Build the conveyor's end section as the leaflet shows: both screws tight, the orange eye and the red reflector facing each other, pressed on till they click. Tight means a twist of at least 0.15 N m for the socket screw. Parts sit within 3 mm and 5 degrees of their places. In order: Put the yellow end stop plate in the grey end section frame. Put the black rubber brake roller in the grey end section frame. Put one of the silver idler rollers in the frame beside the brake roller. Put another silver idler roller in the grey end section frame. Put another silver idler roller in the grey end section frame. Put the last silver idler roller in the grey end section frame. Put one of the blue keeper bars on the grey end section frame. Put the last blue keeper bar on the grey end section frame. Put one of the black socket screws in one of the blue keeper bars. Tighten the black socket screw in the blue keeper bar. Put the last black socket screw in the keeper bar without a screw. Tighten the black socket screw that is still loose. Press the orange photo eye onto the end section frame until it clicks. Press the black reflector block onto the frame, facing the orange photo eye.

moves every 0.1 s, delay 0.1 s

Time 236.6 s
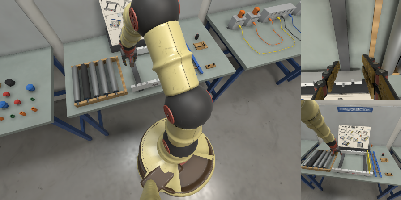C564 R463692416489592538404500471052e503552325

R446506481
R446505481
R446505482
R446505482
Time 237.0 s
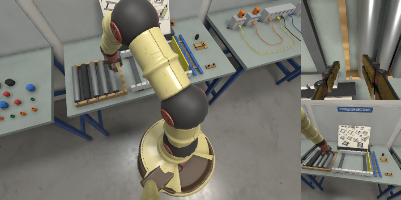C564 R440695408489592538404500471052e492557323

R447506481501500501500
R446505482
R447506482
R447505482
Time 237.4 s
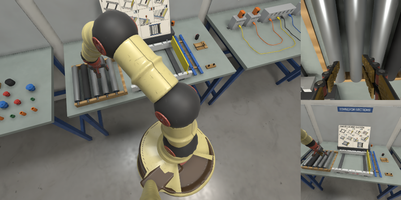C564 R417698401489591539404501472052e480563320

R448505483
R453504485
R462503487
R473501490
